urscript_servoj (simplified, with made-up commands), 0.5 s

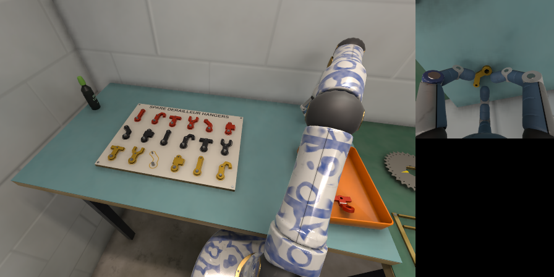R joints 20 44 -17 53 11 84 -63, 579 -272 1019, 1 -2 -100, 86 51 0, 28, tips 0 -27 133, 17 10 131, -17 10 131. Torso joints 486. Base. Camera 19 150 1509, 67 0 -74, -1 -100 0
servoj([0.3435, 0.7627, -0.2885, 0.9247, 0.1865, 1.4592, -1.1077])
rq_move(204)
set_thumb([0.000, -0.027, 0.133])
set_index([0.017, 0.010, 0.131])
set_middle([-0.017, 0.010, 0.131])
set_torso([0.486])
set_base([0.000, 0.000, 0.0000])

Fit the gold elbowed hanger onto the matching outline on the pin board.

servoj([0.3495, 0.7824, -0.2716, 0.9178, 0.1882, 1.4606, -1.1506])
rq_move(202)
set_thumb([0.000, -0.023, 0.133])
set_index([0.020, 0.012, 0.133])
set_middle([-0.020, 0.012, 0.133])
